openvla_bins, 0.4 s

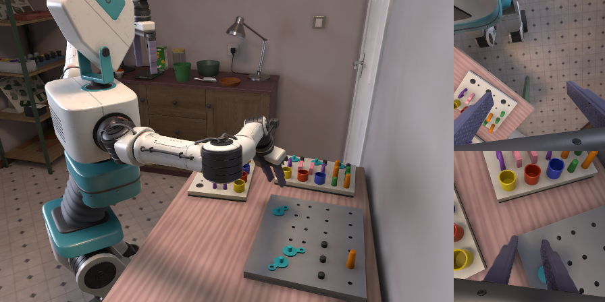R 167 98 1244, 32 65 69, 71 32 -63, 40. L -304 -318 1392, 0 89 45, -56 -37 74, 128. Camera 1555, 0 -89 -45

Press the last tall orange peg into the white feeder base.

164 160 70 128 128 128 80 128 128 128 128 128 128 255
